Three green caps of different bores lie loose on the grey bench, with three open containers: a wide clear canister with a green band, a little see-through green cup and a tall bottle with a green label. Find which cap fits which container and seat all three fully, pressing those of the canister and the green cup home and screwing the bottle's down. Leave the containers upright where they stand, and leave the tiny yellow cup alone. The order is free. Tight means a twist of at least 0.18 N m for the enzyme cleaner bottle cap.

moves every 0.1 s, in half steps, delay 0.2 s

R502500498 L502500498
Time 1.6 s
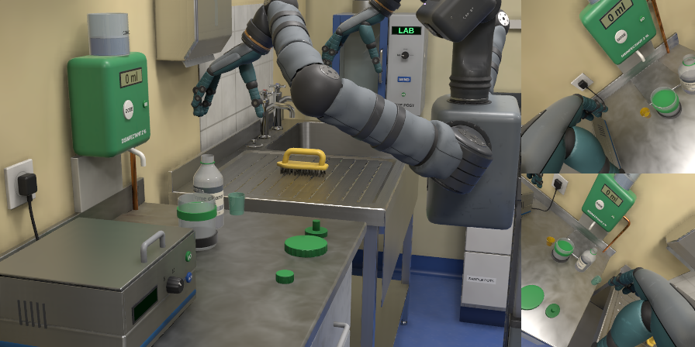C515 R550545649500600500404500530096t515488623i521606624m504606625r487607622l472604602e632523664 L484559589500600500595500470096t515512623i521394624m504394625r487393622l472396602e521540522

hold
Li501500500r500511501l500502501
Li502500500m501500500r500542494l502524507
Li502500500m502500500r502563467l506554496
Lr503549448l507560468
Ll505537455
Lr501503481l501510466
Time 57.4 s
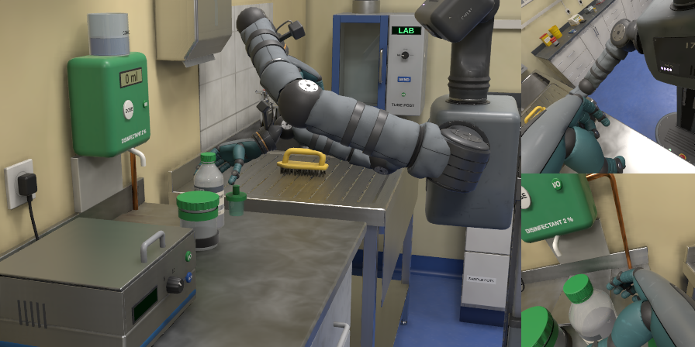C515 R471612668457562434415498553089t515494624i521598625m504599625r487599622l472595607e576602673 L523565605511598487424500435032t515486624i515421625m506456574r490460566l478461559e517548544

R517452517
R512466512
R508480506
hold
hold
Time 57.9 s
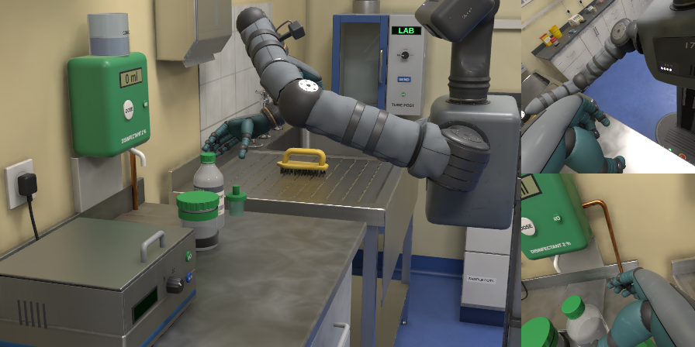C515 R476598676457562434415498553091t515494625i521600626m504600625r487600622l472600605e578596677 L523565605511598487424500435032t515486624i515421625m506456574r490460566l478461559e517548544

R502498496
hold
hold
hold
hold
hold
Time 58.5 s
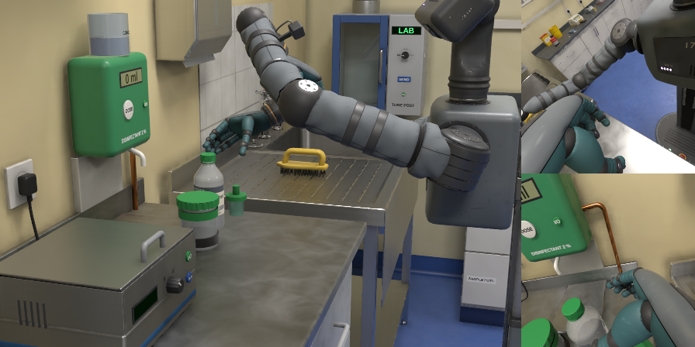C515 R477597676457562434415498553091t515494625i521600626m504600625r487600622l472600605e578595678 L523565605511598487424500435032t515486624i515421625m506456574r490460566l478461559e517548544

hold
hold
hold
hold
hold
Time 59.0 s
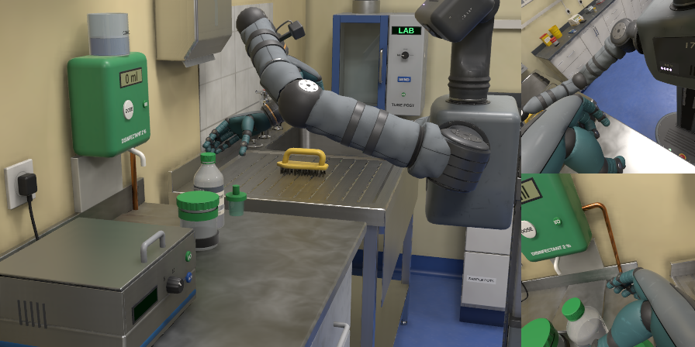C515 R477597676457562434415498553091t515494625i521600626m504600625r487600622l472600605e578595678 L523565605511598487424500435032t515486624i515421625m506456574r490460566l478461559e517548544

hold
hold
hold
hold
hold
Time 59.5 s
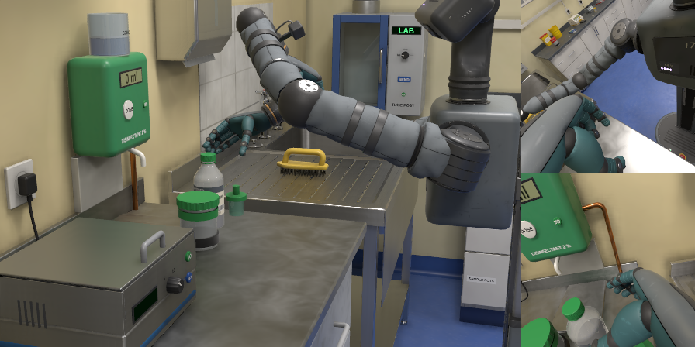C515 R477597676457562434415498553091t515494625i521600626m504600625r487600622l472600605e578595678 L523565605511598487424500435032t515486624i515421625m506456574r490460566l478461559e517548544

done
